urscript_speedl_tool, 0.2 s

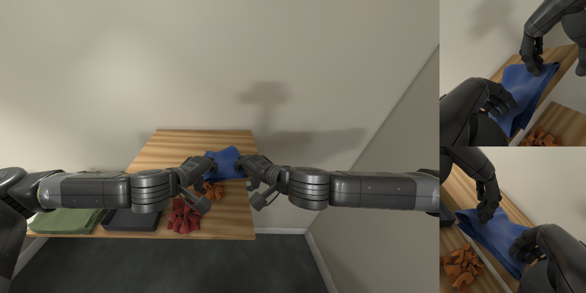R 79 370 338, -19 91 36, -43 -41 81, 58, tips 15 11 125, 21 83 125, 4 83 125, -13 84 121, -28 85 109. L -38 369 330, 19 91 36, -43 40 -81, 58, tips 15 -10 124, 21 -83 125, 4 -83 125, -13 -84 122, -28 -86 110. Base. Head 0 35. Camera 707, 0 58 81, 100 0 0

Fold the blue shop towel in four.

speedl(in_tool([0.003, 0.003, 0.001, 0.00, 0.00, 0.00]), a=5) # right
rq_move(102) # right
set_thumb([0.000, 0.000, 0.000]) # right
set_index([0.000, 0.000, 0.000]) # right
set_middle([0.000, 0.000, 0.000]) # right
set_ring([0.000, 0.000, 0.000]) # right
set_little([0.000, 0.000, 0.000]) # right
speedl(in_tool([0.000, 0.000, 0.006, 0.00, 0.00, 0.00]), a=5) # left
rq_move(101) # left
set_thumb([0.000, 0.000, 0.000]) # left
set_index([0.000, 0.000, 0.000]) # left
set_middle([0.000, 0.000, 0.000]) # left
set_ring([0.000, 0.000, 0.000]) # left
set_little([0.000, 0.000, 0.000]) # left
set_base([0.000, 0.000, 0.00])
set_head([0.00, 0.00])
